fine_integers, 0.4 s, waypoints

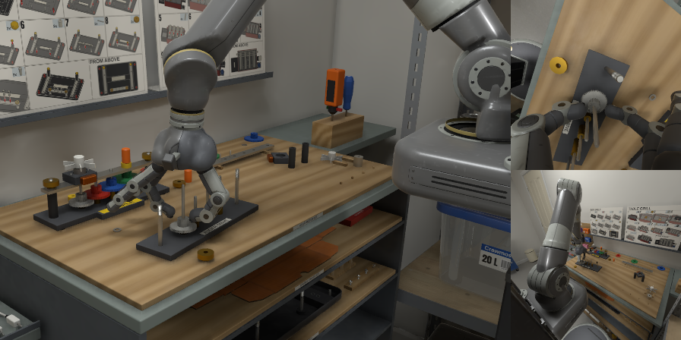R 493 301 938, 5 1 -100, 93 35 5, 28, tips 0 -27 158, 30 124 158, 0 25 160, -30 121 160. Base. Camera -183 1071 1375, 53 -79 -32, -82 -57 4
49275,30077,93751,17651,25528,633,2825,0,-2699,15796,3034,12355,15778,0,2456,16015,-3034,12124,16011,0,0,0

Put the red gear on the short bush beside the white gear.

49499,29891,99270,17655,25532,611,2953,0,-2697,15808,3034,12337,15806,0,2388,15999,-3034,12518,15631,-2,0,9
